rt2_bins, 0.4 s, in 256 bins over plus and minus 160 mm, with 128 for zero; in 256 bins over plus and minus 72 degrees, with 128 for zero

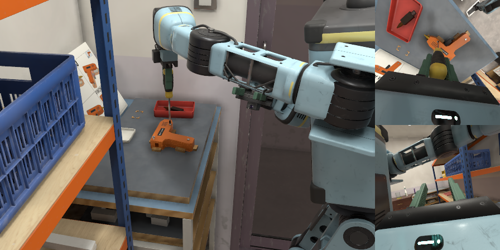R 276 34 1119, 10 90 42, 99 -11 1, 52. L 560 -37 1072, 0 2 -100, -63 78 1, 29. Base. Camera 15 989 1571, 36 -79 -49, -91 -42 0

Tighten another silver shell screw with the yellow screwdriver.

0 128 128 128 128 128 128 134 127 124 128 127 128 40 255 128 128 128
